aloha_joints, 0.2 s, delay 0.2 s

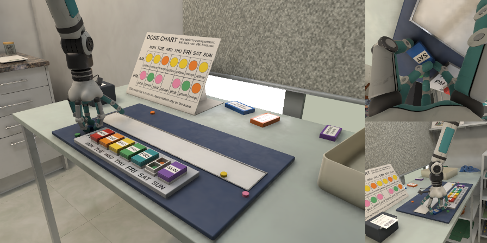R joints -40 57 100 -2 23 147, 454 324 30, 0 -2 -100, -27 -96 2, 52, tips 0 -54 147, 112 -37 130, 14 20 147, -14 20 147, 7 2 133. Torso joints 896. Base. Camera 151 -470 383, 61 69 -40, 75 -66 -1
[-0.693, 1.001, 1.742, -0.032, 0.409, 2.569, 0.33, 0.000, -0.054, 0.147, 0.112, -0.037, 0.130, 0.014, 0.020, 0.147, -0.014, 0.020, 0.147, 0.007, 0.002, 0.133, 0.896, 0.000, 0.000, 0.000]

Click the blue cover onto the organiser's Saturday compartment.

[-0.693, 1.000, 1.743, -0.032, 0.409, 2.569, 0.22, 0.000, -0.044, 0.145, 0.111, -0.036, 0.129, 0.013, 0.014, 0.146, -0.011, 0.014, 0.146, 0.007, 0.002, 0.133, 0.896, 0.000, 0.000, 0.000]
